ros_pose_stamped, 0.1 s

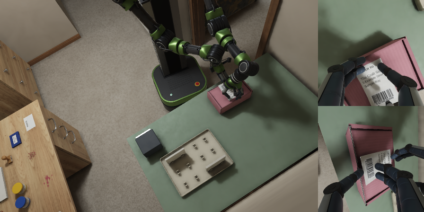R 606 146 962, 51 18 -84, 85 6 52, 25, tips 0 -25 146, 12 17 146, -12 17 146. L 707 148 947, 18 -1 -98, -41 -91 -6, 26, tips 0 23 146, 12 -20 147, -12 -20 147. Base. Camera 1245 -245 2189, -47 -2 -88, 33 93 -19
right_pose: {position: {x: 0.6062, y: 0.1455, z: 0.9616}, orientation: {x: 0.642, y: 0.714, z: 0.244, w: 0.135}}
right_gripper: {position: 0.0246}
right_thumb: {thumb_x: 0.0000, thumb_y: -0.0249, thumb_z: 0.1456}
right_index: {index_x: 0.0115, index_y: 0.0169, index_z: 0.1463}
right_middle: {middle_x: -0.0115, middle_y: 0.0166, middle_z: 0.1464}
left_pose: {position: {x: 0.7070, y: 0.1483, z: 0.9466}, orientation: {x: -0.974, y: 0.210, z: -0.088, w: 0.013}}
left_gripper: {position: 0.0261}
left_thumb: {thumb_x: 0.0000, thumb_y: 0.0231, thumb_z: 0.1460}
left_index: {index_x: 0.0115, index_y: -0.0200, index_z: 0.1469}
left_middle: {middle_x: -0.0115, middle_y: -0.0201, middle_z: 0.1467}
base: {forward: 0.0000, left: 0.0000, turn_left: 0.000}

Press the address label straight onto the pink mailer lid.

right_pose: {position: {x: 0.5813, y: 0.1427, z: 0.9661}, orientation: {x: 0.639, y: 0.707, z: 0.264, w: 0.152}}
right_gripper: {position: 0.0187}
right_thumb: {thumb_x: 0.0000, thumb_y: -0.0179, thumb_z: 0.1456}
right_index: {index_x: 0.0115, index_y: 0.0171, index_z: 0.1462}
right_middle: {middle_x: -0.0115, middle_y: 0.0161, middle_z: 0.1467}
left_pose: {position: {x: 0.7066, y: 0.1490, z: 0.9429}, orientation: {x: -0.974, y: 0.209, z: -0.087, w: 0.016}}
left_gripper: {position: 0.0250}
left_thumb: {thumb_x: 0.0000, thumb_y: 0.0223, thumb_z: 0.1466}
left_index: {index_x: 0.0115, index_y: -0.0205, index_z: 0.1471}
left_middle: {middle_x: -0.0115, middle_y: -0.0202, middle_z: 0.1466}
base: {forward: -0.0002, left: 0.0002, turn_left: 0.000}
